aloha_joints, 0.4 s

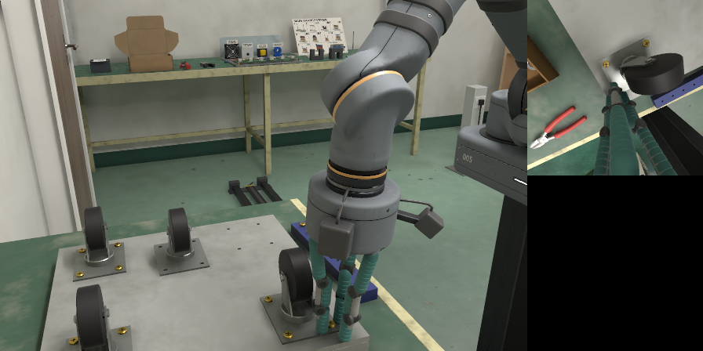R joints -55 38 39 100 -21 47 -8, 534 211 825, 3 -9 -100, 32 -94 10, 19. Torso joints 696. Base. Camera 754 651 1215, -26 -90 -36, -96 29 -2
[-0.954, 0.670, 0.688, 1.741, -0.363, 0.826, -0.148, 0.15, 0.696, 0.000, 0.000, 0.000]

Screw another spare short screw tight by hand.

[-0.852, 0.568, 0.604, 1.924, -0.290, 0.639, -0.849, 0.15, 0.696, 0.000, 0.000, 0.000]
